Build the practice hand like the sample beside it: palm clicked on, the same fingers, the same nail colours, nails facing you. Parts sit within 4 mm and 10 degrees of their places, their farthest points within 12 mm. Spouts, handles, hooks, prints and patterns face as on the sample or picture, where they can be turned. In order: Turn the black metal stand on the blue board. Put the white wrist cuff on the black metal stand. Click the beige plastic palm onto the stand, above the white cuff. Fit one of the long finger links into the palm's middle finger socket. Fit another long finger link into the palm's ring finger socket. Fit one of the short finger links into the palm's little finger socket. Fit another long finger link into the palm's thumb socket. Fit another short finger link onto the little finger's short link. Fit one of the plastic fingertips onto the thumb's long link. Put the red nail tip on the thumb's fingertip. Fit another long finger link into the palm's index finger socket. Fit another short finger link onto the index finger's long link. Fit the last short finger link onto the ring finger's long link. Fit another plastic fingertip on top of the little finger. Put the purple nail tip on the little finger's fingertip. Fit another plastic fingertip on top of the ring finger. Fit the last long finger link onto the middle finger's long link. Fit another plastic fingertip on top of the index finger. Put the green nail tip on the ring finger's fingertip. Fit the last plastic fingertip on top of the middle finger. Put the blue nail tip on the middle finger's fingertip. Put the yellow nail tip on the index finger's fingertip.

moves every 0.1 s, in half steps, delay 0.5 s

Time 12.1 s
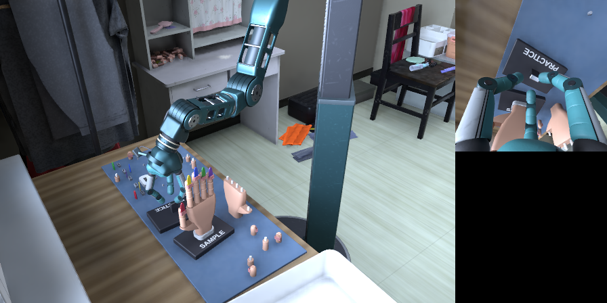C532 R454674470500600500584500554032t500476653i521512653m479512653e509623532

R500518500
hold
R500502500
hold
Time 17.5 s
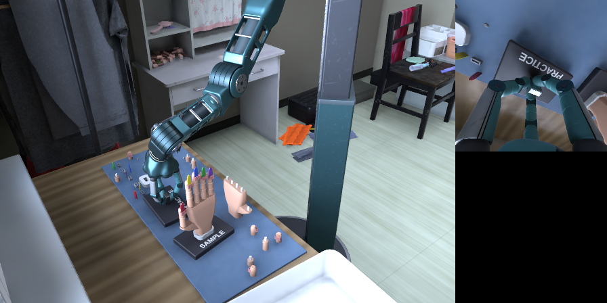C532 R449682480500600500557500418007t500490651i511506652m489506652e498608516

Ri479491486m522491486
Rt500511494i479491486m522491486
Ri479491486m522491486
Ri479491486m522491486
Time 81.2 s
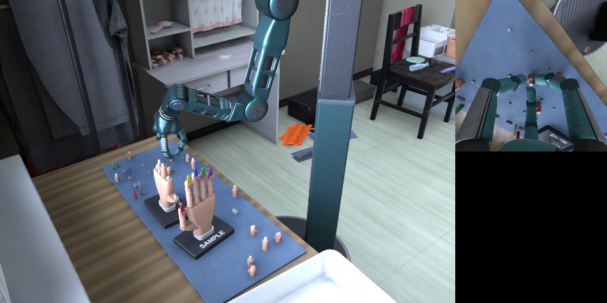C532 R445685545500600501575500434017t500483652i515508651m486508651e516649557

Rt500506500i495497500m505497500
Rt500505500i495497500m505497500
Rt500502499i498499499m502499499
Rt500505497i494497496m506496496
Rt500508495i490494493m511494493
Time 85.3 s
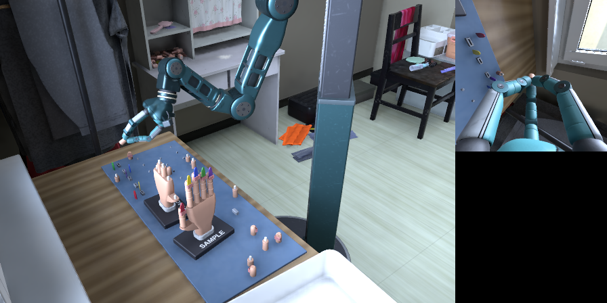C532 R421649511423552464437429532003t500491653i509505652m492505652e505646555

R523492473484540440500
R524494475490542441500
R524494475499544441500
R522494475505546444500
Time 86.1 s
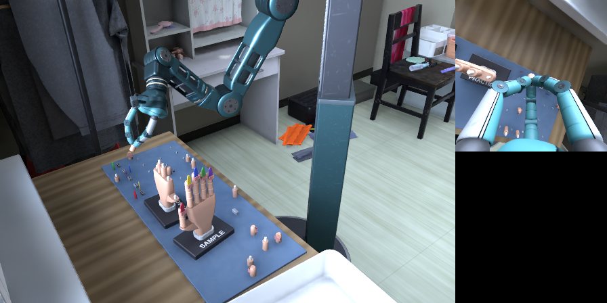C532 R431645498457586472450503587003t500491653i509505652m492505652e494639549

R529498472510558478500
R529500472506554489500
R528504476501546496500
R525510481500534498500
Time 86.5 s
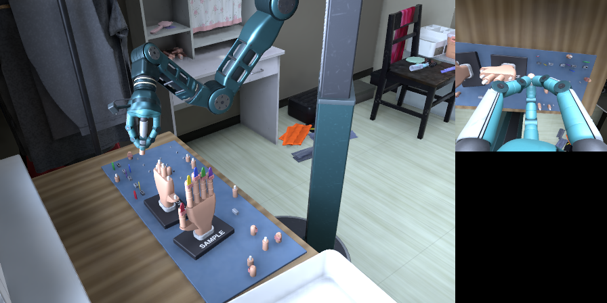C532 R437645492490599493493506600003t500491653i509505652m492505652e486631538

R514514489500520500500
R505514495500510502500
hold
hold
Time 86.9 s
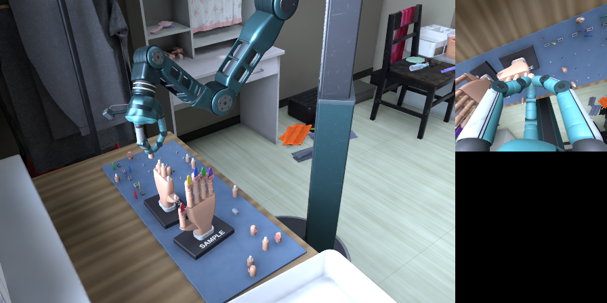C532 R443645486500600500533500594003t500491652i509505652m492505652e489630532

R500500502500500500500
hold
R500500500
hold
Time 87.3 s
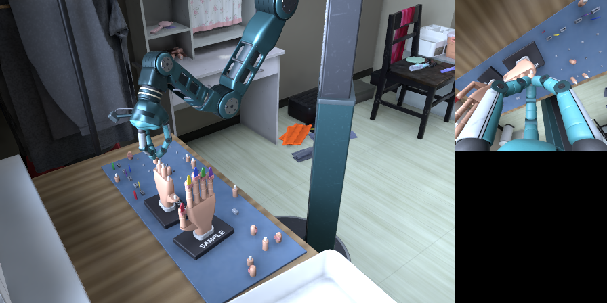C532 R445647485500600500542500591003t500491652i509505652m492505652e492632532

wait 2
R500506502
R500512502
R500514500502500498500
R500512500
R500516500
R500518500
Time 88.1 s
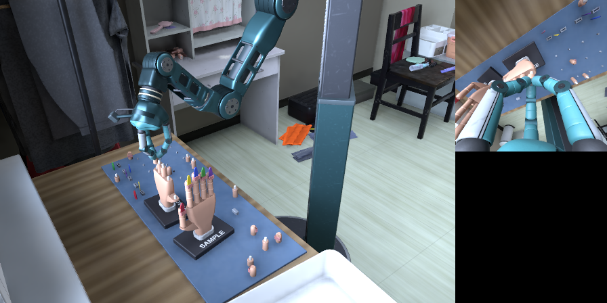C532 R445647485500600500543500591003t500491652i509505652m492505652e493632532

R500518502
hold
hold
hold
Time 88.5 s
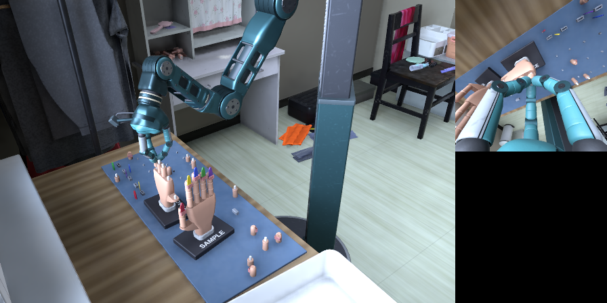C532 R445650485501600500542499591003t500491652i509505652m492505652e493633533

R500526498
R498536498
R498542498
R498546498
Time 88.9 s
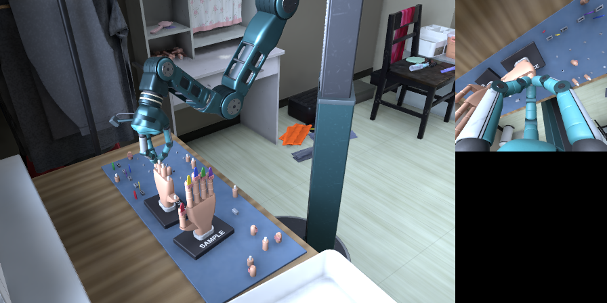C532 R445651485500600500542500591002t500491652i509505652m492505652e494633533

hold
hold
R498518498t500507497i492495496m509495496
R498502498t500502499i497498499m503498499
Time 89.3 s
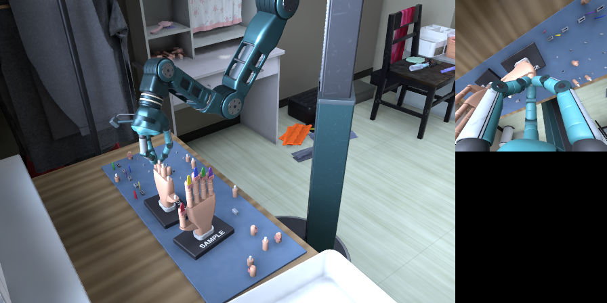C532 R445652485499600499543501590003t500491652i509505652m492505652e494634533

R498498498t500499500i501500500m499500500
R500496500t500499500i501501500m499501500
R500478500t500498499i502501499m499501499
R504458499t500498499m499501499
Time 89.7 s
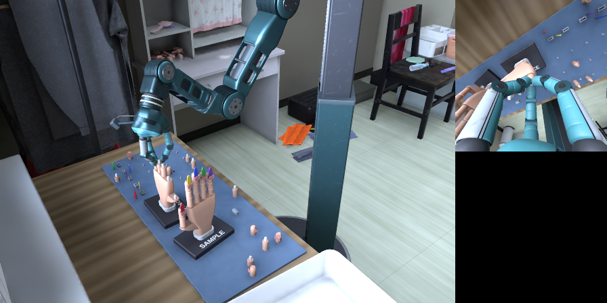C532 R445653485499600499543501590003t500491652i509505652m492505652e494634533

R526452495500494500500t500494500i505503500m495503500
R553456488500486500500t500493501
R582472480500474500500m496502501
R603486475500464500500
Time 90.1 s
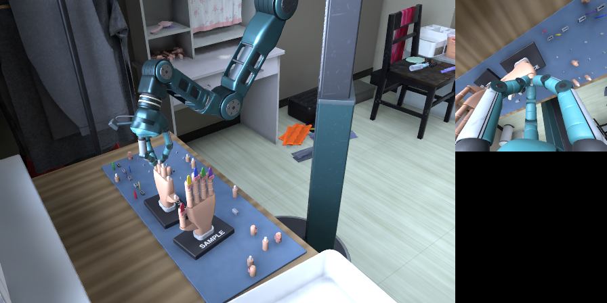C532 R445652485501600501542499591007t500489653i510506652m490506653e494634533

R611496472500460500500
R608502470500460500500
R605508463500458498500
R601512453500458498500
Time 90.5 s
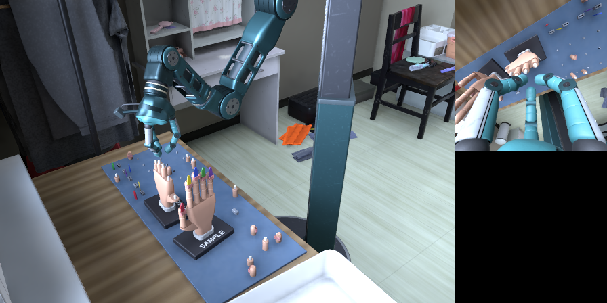C532 R455642482500600500533500594018t500483652i515509652m486508652e495632529

R597516444502458498500
R591522437500460498500
R584526428500460498500
R577532426500458500500
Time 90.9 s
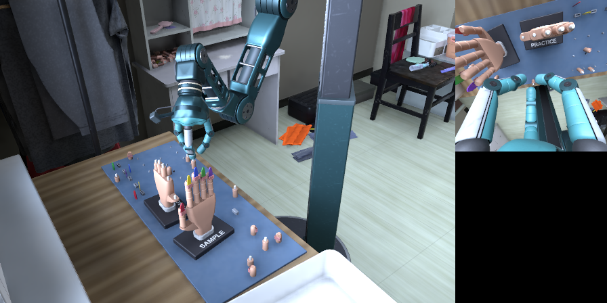C532 R476641476499600500507500600019t500482653i515509652m485509653e502635527

R568536421498458500500
R564542420498460498500
R560552423498460498500
R556562432498460498500
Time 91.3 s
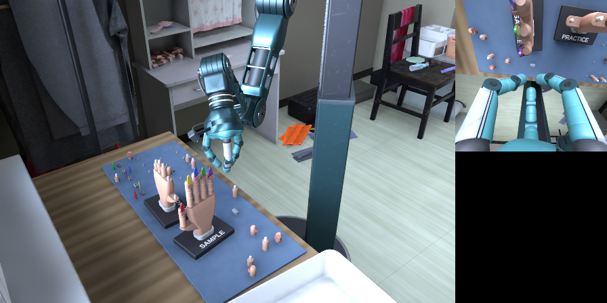C532 R496646464500600500476500597019t500482653i515509652m485509653e512636522

R537572452498464500500
R519576472498470500500
R504566489498480498500
R500550498498488498500
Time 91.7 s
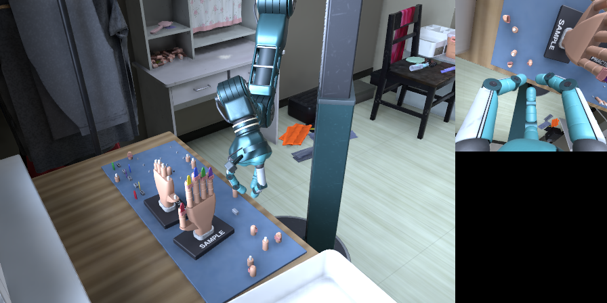C532 R511654447500600501447499585019t500482653i515509652m485509653e518633515

R498534502498494500500
R498520500
R500508500500498500500
hold
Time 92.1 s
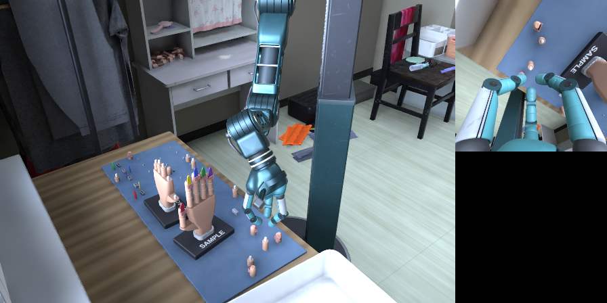C532 R519669437500600501428499569019t500482653i515509652m485509653e522630511

hold
R498500500
hold
hold
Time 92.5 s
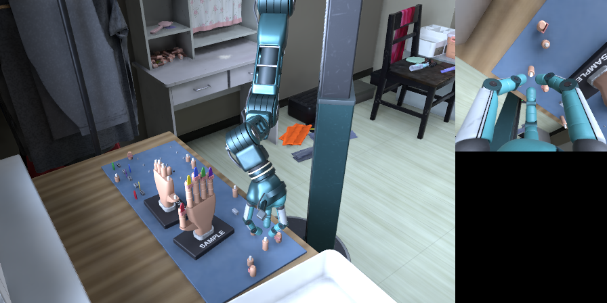C532 R519676437500600500425500566019t500482653i515509652m485509653e522631512

hold
R500510498500502500500
R497522496
R498528498
R498524500
R500518502
